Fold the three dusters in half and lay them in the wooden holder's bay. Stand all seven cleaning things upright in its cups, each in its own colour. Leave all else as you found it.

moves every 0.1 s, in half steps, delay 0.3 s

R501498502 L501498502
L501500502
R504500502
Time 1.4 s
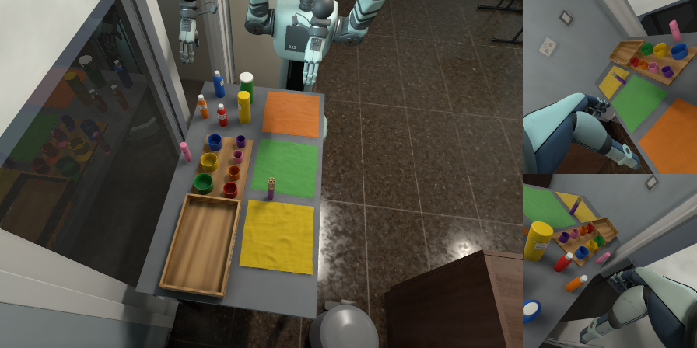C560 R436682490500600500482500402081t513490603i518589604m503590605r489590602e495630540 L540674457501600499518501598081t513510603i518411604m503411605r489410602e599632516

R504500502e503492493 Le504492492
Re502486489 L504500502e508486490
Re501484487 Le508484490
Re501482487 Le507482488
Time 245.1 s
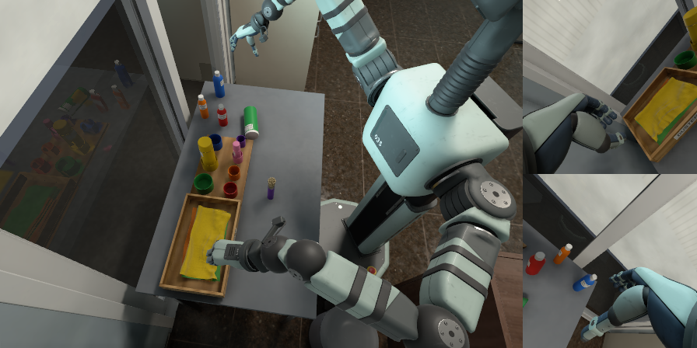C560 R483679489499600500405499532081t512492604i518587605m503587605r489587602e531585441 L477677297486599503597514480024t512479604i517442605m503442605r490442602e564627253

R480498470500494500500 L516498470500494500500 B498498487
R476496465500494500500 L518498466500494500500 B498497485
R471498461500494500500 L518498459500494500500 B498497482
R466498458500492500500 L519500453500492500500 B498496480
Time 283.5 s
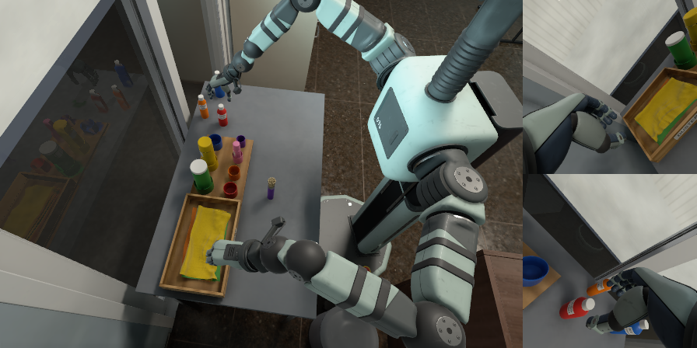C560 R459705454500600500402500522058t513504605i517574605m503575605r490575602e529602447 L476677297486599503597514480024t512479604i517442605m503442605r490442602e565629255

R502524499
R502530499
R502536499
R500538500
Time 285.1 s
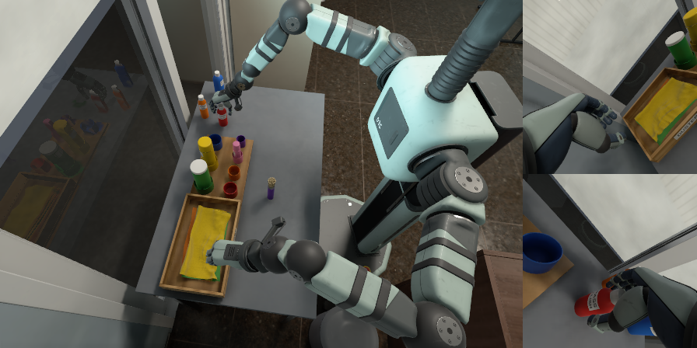C560 R459725454500600500402500522050t513508605i517570605m503571605r490572602e523618446 L476677297486599503597514480024t512479604i517442605m503442605r490442602e565629255

R498500504
hold
R501498502
Rt500502500i500498500m500498500r500498500
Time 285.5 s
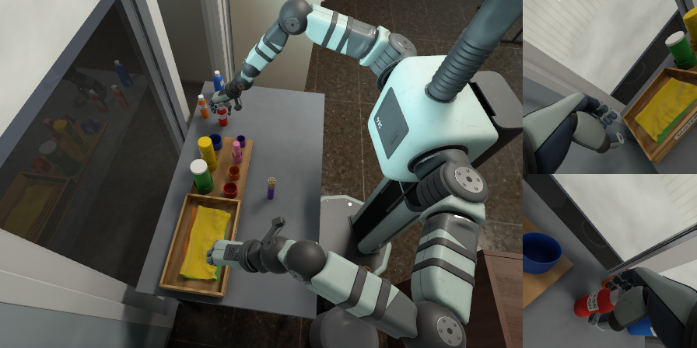C560 R458725454500600500402500522047t513510604i517569605m503569605r490570602e523618446 L476677297486599503597514480024t512479604i517442605m503442605r490442602e565629255

Rt500505500i500495500m500495500r500495500
Rm500495500
Rt500505500i500495500m500495500r500495500
Rt500504500i500495500m500495500r500495500
Rt500504500i500495500m500495500r500495500
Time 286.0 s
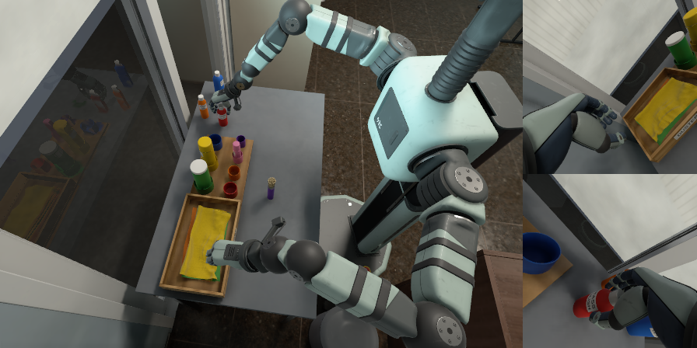C560 R458725454500600500402500522039t513513605i517565605m503565605r490566602e523618446 L476677297486599503597514480024t512479604i517442605m503442605r490442602e565629255

Rt500501500i500499500m500499500r500494500
Rt500508498i500497499m500499499
Rt501515497i500494499m500497499
Rt501518496i500492498m500495498
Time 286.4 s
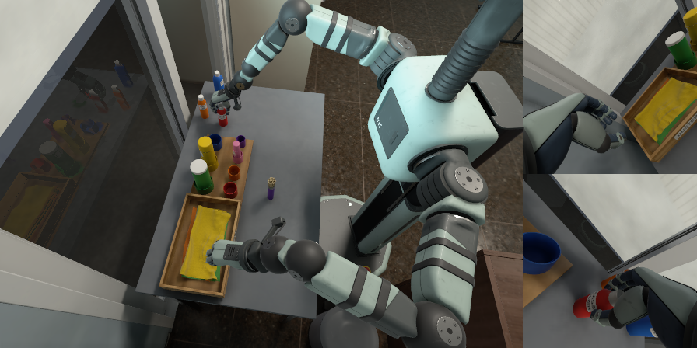C560 R458725454500600500402500522034t513514605i517561605m503561606r490559602e523618446 L476677297486599503597514480024t512479604i517442605m503442605r490442602e565629255

Rt501516496i500491498
Rt501516496i500489498m501493498r500498500
hold
hold
R503488501
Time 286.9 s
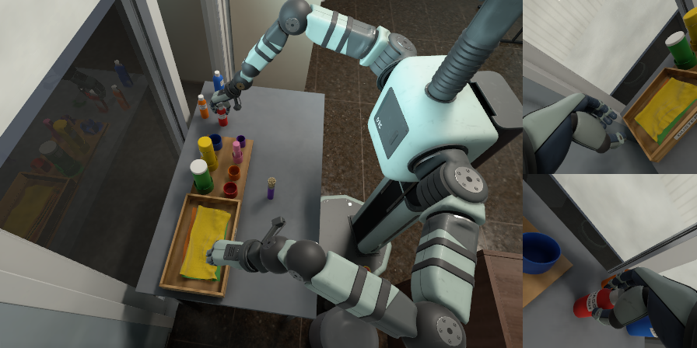C560 R458725454500600500402500522031t513518604i518561605m503562605r490557602e523618446 L476677297486599503597514480024t512479604i517442605m503442605r490442602e565629255

R503474501
R503454501
R502438499
R502426499
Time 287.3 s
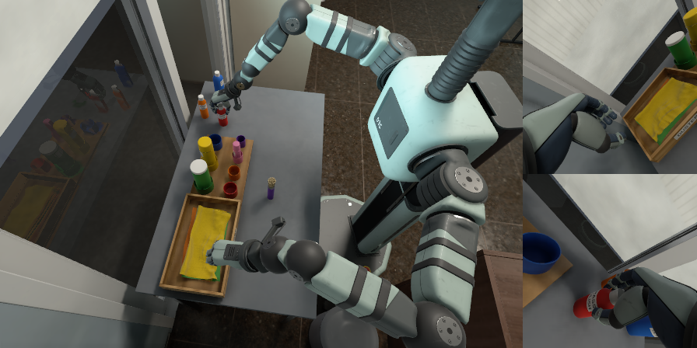C560 R458724454500600500402500522031t513517604i518561605m503562605r490555602e523616446 L476677297486599503597514480024t512479604i517442605m503442605r490442602e565629255

R503422501
R503422501
R503422498
R506430491
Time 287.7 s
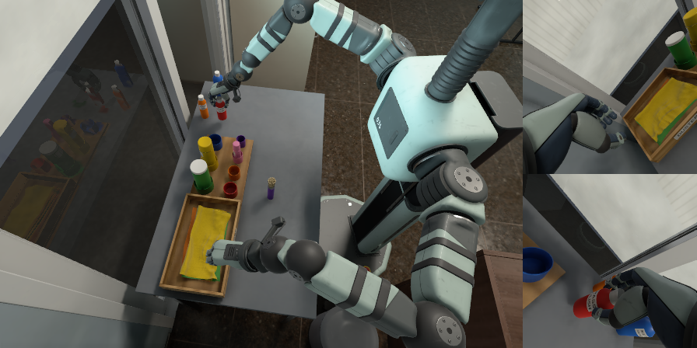C560 R458710454500600500402500522031t513517604i518561605m503562605r490555602e527605446 L476677297486599503597514480024t512479604i517442605m503442605r490442602e565629255

R509440482
R514452471499498498500
R518464459499494498500
R525476447500492500500
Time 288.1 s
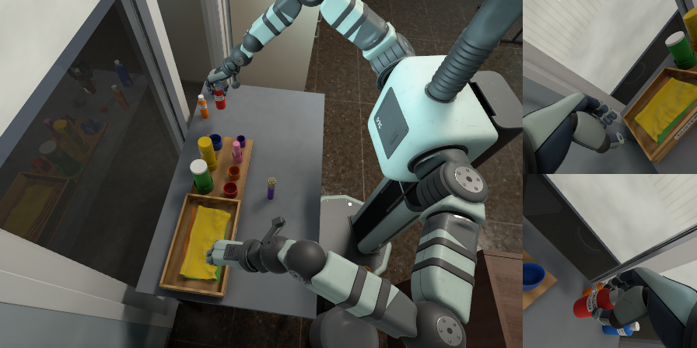C560 R459695453500600500402500522031t513517604i518561605m503562605r490555602e533594445 L476677297486599503597514480024t512479604i517442605m503442605r490442602e565629255

R528484438500490500500
R529490432500490500500
R531494431500492500500
R532494430498492501500
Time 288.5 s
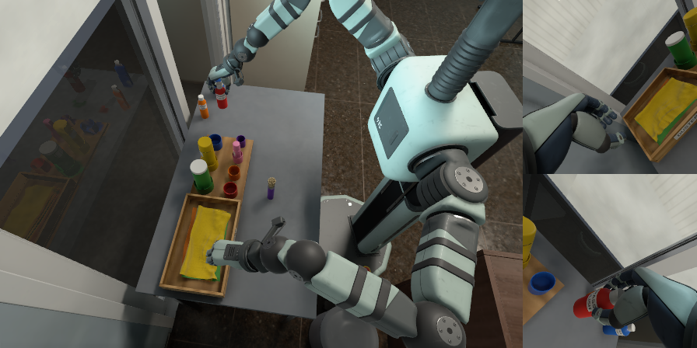C560 R463689443501600500402500518031t513517604i518561605m503562605r490555602e537588440 L476677297486599503597514480024t512479604i517442605m503442605r490442602e565629255

R534494429498492501500
R531494431500492500500
R528494430500490500500
R524496428500490500500
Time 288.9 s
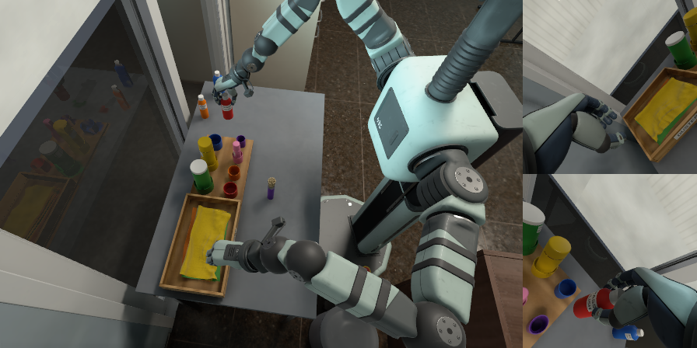C560 R470687428500600500401500511031t513517604i518561605m503562605r490555602e539584432 L476677297486599503597514480024t512479604i517442605m503442605r490442602e565629255

R518498430500492500500
R511498427500490500500
R505500429500490500500
R497502427499490498500
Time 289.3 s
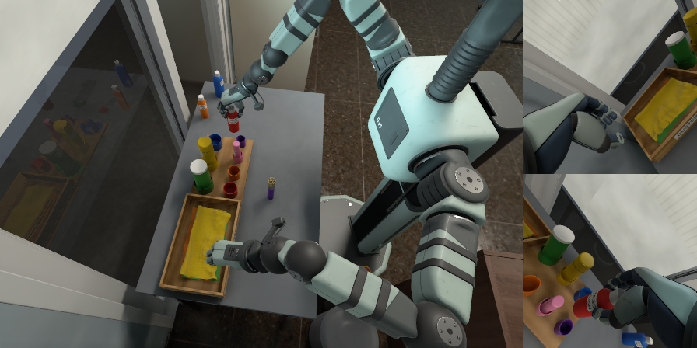C560 R475687413500600501400500504031t513517604i518561605m503562605r490555602e541582423 L476677297486599503597514480024t512479604i517442605m503442605r490442602e565629255

R491502426497490499500
R489502427498488501500t502516496i499489497
R489502427501490502500
R488502426500490500500
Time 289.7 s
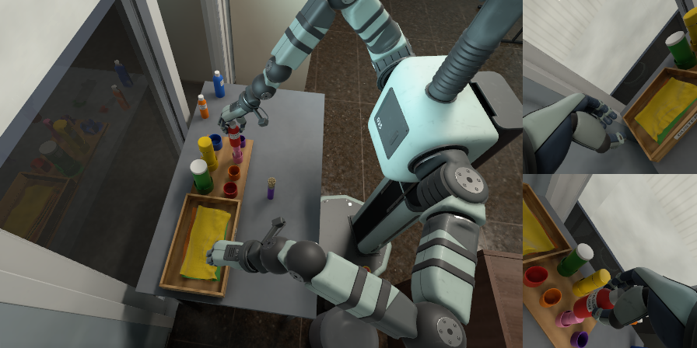C560 R476687396501600500400501497031t513517604i518561605m503562605r490555602e541584415 L476677297486599503597514480024t512479604i517442605m503442605r490442602e565629255

R491504429500490500500e483528478
R492514438498490501500e474532491
R492524452498490501500e475536488
R495540467e470544491
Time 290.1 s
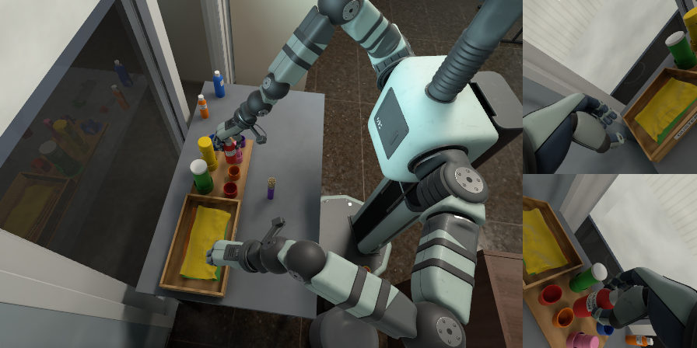C560 R473688380501600501401501489031t514517604i518561605m503561605r490555602e539588407 L476677297486599503597514480024t512479604i517442605m503442605r490442602e565629255

R499552481e466550496
R500560493e468552492
R502560499e471552496
R504546502e475544505
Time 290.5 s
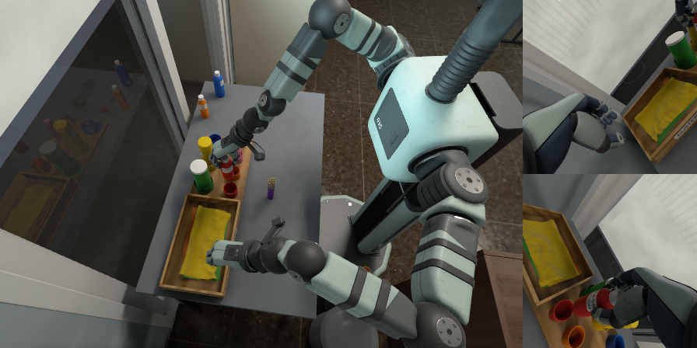C560 R472695370501600500401501484031t514517604i518561605m503561605r490555602e533597406 L476677297486599503597514480024t512479604i517442605m503442605r490442602e565629255

R502530503e481532508
R502514503e488520503
Re496510501
hold
